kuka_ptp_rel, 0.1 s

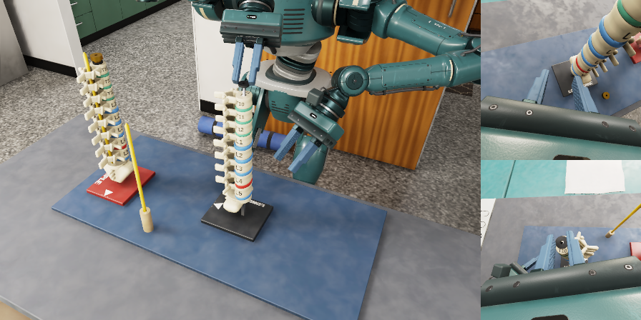R joints 105 3 -82 91 -120 86 74, 510 111 381, 70 18 -69, 26 -97 1, 20. L joints 72 70 -83 127 -127 47 39, 477 198 192, 62 -36 -70, -50 -86 0, 40. Torso joints 382. Base. Camera 1103 405 701, -70 -36 -61, -45 89 0

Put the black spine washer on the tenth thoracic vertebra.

R: PTP_REL {A1 -0.13, A2 0.07, A3 -0.08, A4 0.13, A5 -0.13, A6 -0.06, A7 0.08}
R: GRIP(11.7)
